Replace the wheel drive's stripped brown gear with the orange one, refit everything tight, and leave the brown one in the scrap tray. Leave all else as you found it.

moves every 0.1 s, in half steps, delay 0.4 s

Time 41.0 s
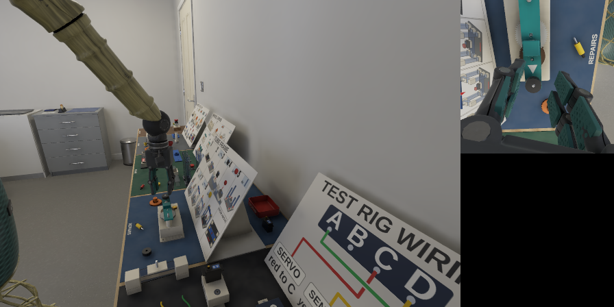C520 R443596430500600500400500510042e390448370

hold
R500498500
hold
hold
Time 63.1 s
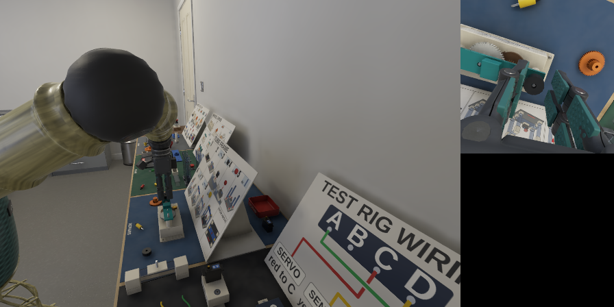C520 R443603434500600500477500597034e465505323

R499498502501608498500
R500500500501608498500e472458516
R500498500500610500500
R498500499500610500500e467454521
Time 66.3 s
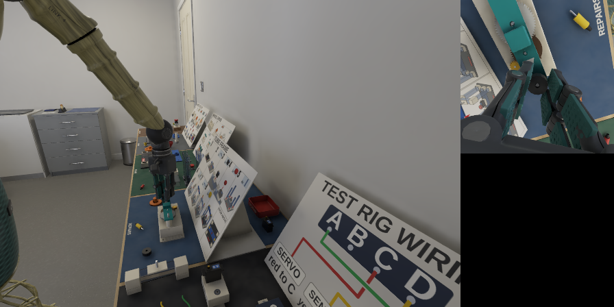C520 R444603434500600500406500535022e394452376

R497500501501388503500e582518433
R497500501501390503500
R497500501500392504500e584530433
R499500502500392504500
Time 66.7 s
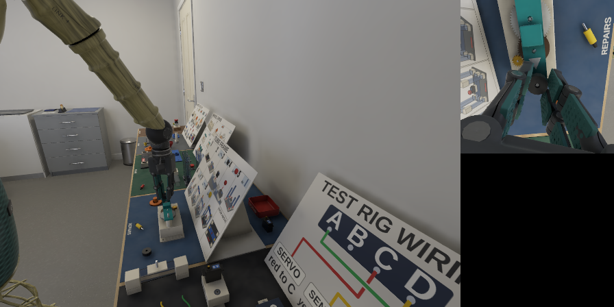C520 R444603434500600500400500498022e400453370

R499500502500390504500e586544434
R498500504500390504500
R498500504500390504500e581554441
R498500504501390503500e577556446
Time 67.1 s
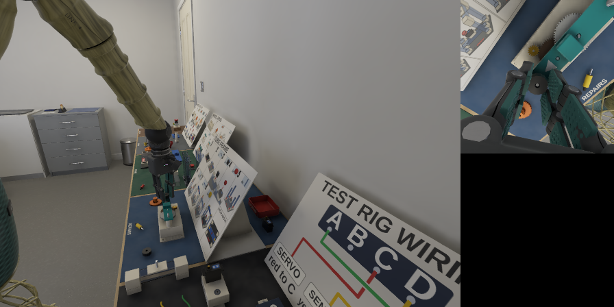C520 R443603433501600500433501425022e415457357

R498500504501390503500
R498500506501390503500e566560456
R498500506501390503500
R498500506501390503500e557560463
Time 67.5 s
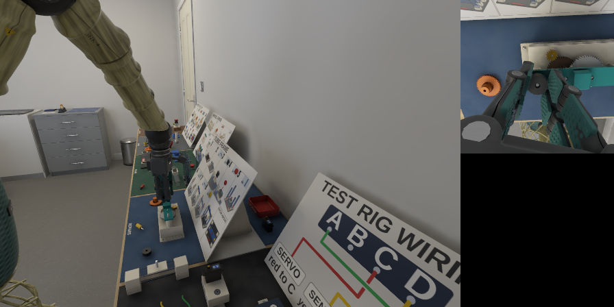C520 R444603433501600500509500400022e432465344

R498500506501390503500
R497500507500392504500e547558470
R497500507500390504500e543558475
R497500507503390503500e539554475
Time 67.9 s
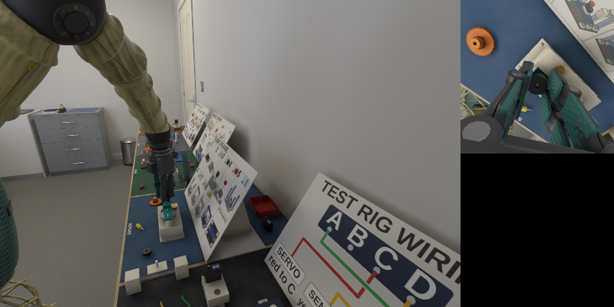C520 R444603433501600500578499438022e444477335

R495500507503390503500e536552476
R495500507500392504500e534550482
R495500507500390504500e531548483
R495498507500390504500e528544486
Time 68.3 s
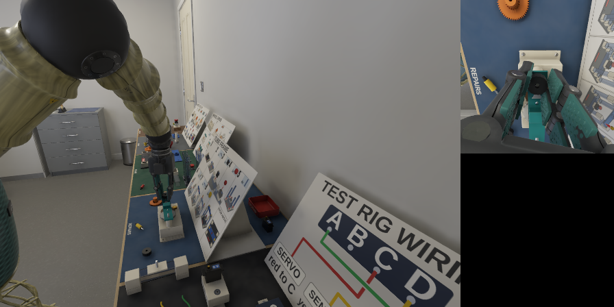C520 R444603433501600499599499514022e454488329

R495498507500392504500e524542489
R495498507500390504500e522542490
R495498507500390504500e519540491
R495498507500392504500e518536493
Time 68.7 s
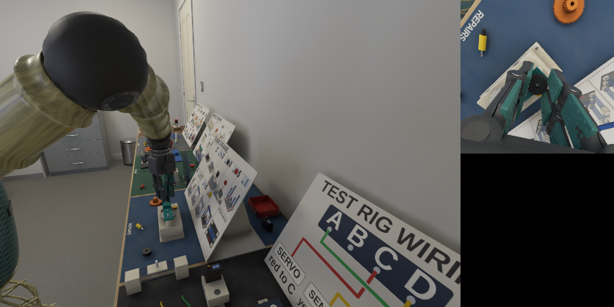C520 R444603433501600499558500582022e460497325

R495498507501396503500e516532494
R495500507501398503500e515532495
R495500507501396503500e513532495
R495500507501396503500e513530495
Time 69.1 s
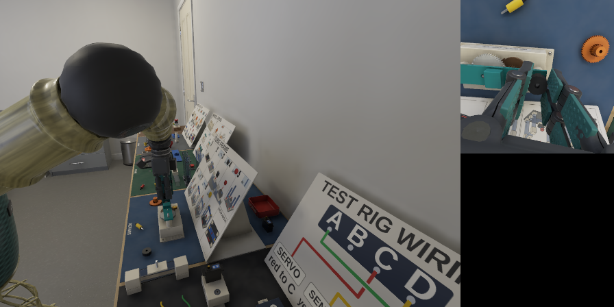C520 R444603433501600499481501598022e465506322

R495498507501404503500e512526492
R495492507501438503500e506514496
R495486507
R496488505502496501500
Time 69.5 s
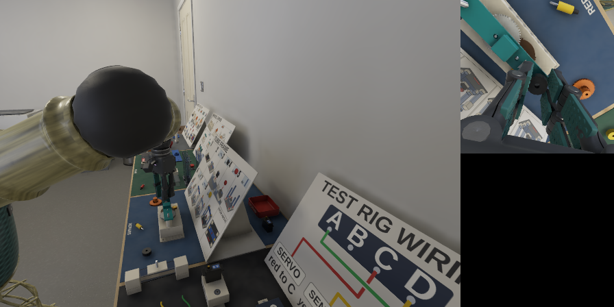C520 R444603433501600499418501557022e468512321

R496492505
hold
hold
R496484505
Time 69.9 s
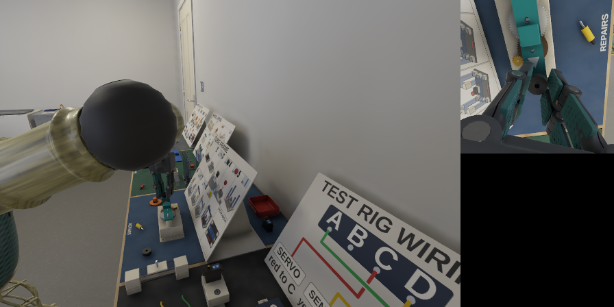C520 R444602433500600499401500513022e469515320

R495474502502508501500
R490474483502540501500
R486484455500574500500e488480456
R482498434500590500500e487486443
